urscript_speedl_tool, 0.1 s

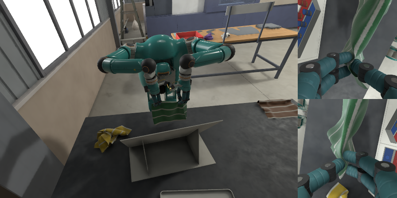R -3 529 641, 10 99 1, 34 -3 -94, 0, tips 0 -12 143, 12 2 145, -12 3 145. L 139 531 648, -7 100 -5, -34 2 94, 0, tips 0 12 144, 12 -1 145, -12 -1 144. Base. Camera 720, -5 61 79, 100 9 0

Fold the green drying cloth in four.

speedl(in_tool([0.000, 0.000, 0.000, 0.00, 0.00, 0.00]), a=5) # right
rq_move(255) # right
set_thumb([0.000, 0.000, 0.000]) # right
set_index([0.000, 0.000, 0.000]) # right
set_middle([0.000, 0.000, 0.000]) # right
speedl(in_tool([0.000, 0.000, 0.000, 0.00, 0.00, 0.00]), a=5) # left
rq_move(255) # left
set_thumb([0.000, 0.000, 0.000]) # left
set_index([0.000, 0.000, 0.000]) # left
set_middle([0.000, 0.000, 0.000]) # left
set_base([-0.011, -0.068, 0.00])
